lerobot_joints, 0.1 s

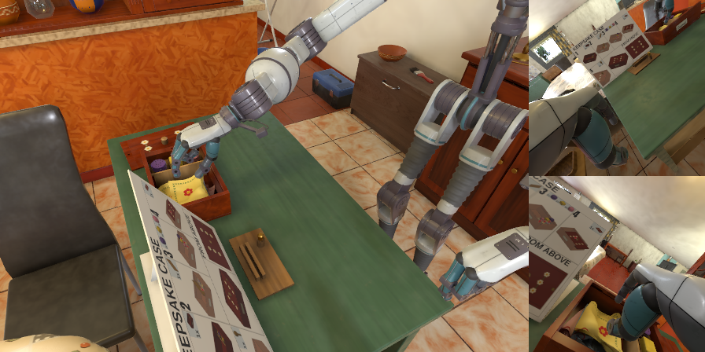R joints 43 39 -44 92 -2 -54 62, 827 -287 112, 40 -8 -91, 90 -19 40, 22, tips 21 28 154, 23 87 155, 9 54 92. L joints 10 47 -9 118 44 -65 7, 552 329 105, 0 0 -100, -94 35 0, 33, tips 21 -21 153, 22 -95 154, 9 -54 93. Torso joints 553. Base. Camera 1061 368 695, -44 -60 -67, -81 59 0
{"right_j1.pos": 43.1, "right_j2.pos": 38.6, "right_j3.pos": -43.6, "right_j4.pos": 91.6, "right_j5.pos": -1.7, "right_j6.pos": -54.1, "right_j7.pos": 62.1, "right_grip.pos": 19, "right_thumb_x.pos": 21.3, "right_thumb_y.pos": 28.4, "right_thumb_z.pos": 153.5, "right_index_x.pos": 22.6, "right_index_y.pos": 87.5, "right_index_z.pos": 154.9, "right_middle_x.pos": 8.7, "right_middle_y.pos": 54.4, "right_middle_z.pos": 92.4, "left_j1.pos": 9.6, "left_j2.pos": 47.4, "left_j3.pos": -8.5, "left_j4.pos": 118.2, "left_j5.pos": 43.7, "left_j6.pos": -65.3, "left_j7.pos": 6.7, "left_grip.pos": 28, "left_thumb_x.pos": 21.4, "left_thumb_y.pos": -21.3, "left_thumb_z.pos": 152.9, "left_index_x.pos": 21.6, "left_index_y.pos": -94.7, "left_index_z.pos": 154.1, "left_middle_x.pos": 8.6, "left_middle_y.pos": -54.4, "left_middle_z.pos": 92.7, "t1.pos": 552.9, "forward.pos": 0.0, "left.pos": 0.0, "turn_left.pos": 0.0}

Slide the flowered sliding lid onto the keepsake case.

{"right_j1.pos": 46.1, "right_j2.pos": 39.2, "right_j3.pos": -44.3, "right_j4.pos": 91.5, "right_j5.pos": 7.1, "right_j6.pos": -58.3, "right_j7.pos": 57.3, "right_grip.pos": 19, "right_thumb_x.pos": 21.4, "right_thumb_y.pos": 28.5, "right_thumb_z.pos": 153.5, "right_index_x.pos": 22.2, "right_index_y.pos": 87.3, "right_index_z.pos": 154.9, "right_middle_x.pos": 8.7, "right_middle_y.pos": 54.5, "right_middle_z.pos": 92.6, "left_j1.pos": 9.6, "left_j2.pos": 47.4, "left_j3.pos": -8.6, "left_j4.pos": 118.2, "left_j5.pos": 43.8, "left_j6.pos": -65.3, "left_j7.pos": 6.7, "left_grip.pos": 28, "left_thumb_x.pos": 21.5, "left_thumb_y.pos": -20.5, "left_thumb_z.pos": 153.6, "left_index_x.pos": 21.7, "left_index_y.pos": -94.0, "left_index_z.pos": 154.6, "left_middle_x.pos": 8.6, "left_middle_y.pos": -54.4, "left_middle_z.pos": 92.3, "t1.pos": 553.0, "forward.pos": 0.0, "left.pos": 0.1, "turn_left.pos": 0.0}
